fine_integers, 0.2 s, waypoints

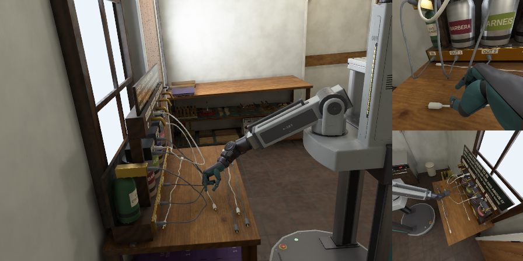R 602 39 63, 8 71 -70, 100 -9 3, 6, tips 16 33 120, 15 70 123, 6 39 89, -8 31 77, -18 32 69. Base. Camera 619 1230 798, 2 -94 -34, -100 1 -8
60212,3914,6304,-18402,-17024,-8012,640,1587,3309,12031,1517,7009,12307,616,3889,8894,-839,3130,7719,-1794,3187,6940,0,0,0

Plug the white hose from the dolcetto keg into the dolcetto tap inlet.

59445,4982,6226,-17997,-17151,-8049,0,1789,5410,11167,1969,3827,11396,624,3568,8448,-839,3020,7305,-1645,3137,6584,0,0,0
